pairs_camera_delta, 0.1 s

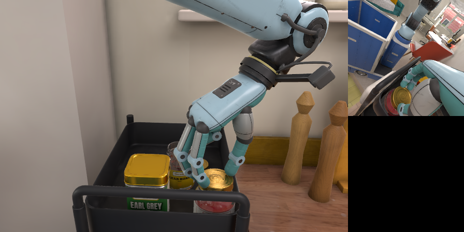R 72 94 465, -1 92 38, -96 11 -27, 39, tips 14 28 147, 30 82 148, 6 87 149, -12 51 67, -26 49 61. Camera 1069, 0 -92 -38

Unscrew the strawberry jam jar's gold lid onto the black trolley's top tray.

position x=-13 y=+4 z=+17 rotation rx=+0.0 ry=-0.1 rz=+0.2 grip=-15 thumb thumb_x=+7 thumb_y=+31 thumb_z=-10 index index_x=-3 index_y=-15 index_z=-4 middle middle_x=+0 middle_y=-18 middle_z=-6 ring ring_x=+0 ring_y=+0 ring_z=+0 little little_x=+0 little_y=+0 little_z=+1
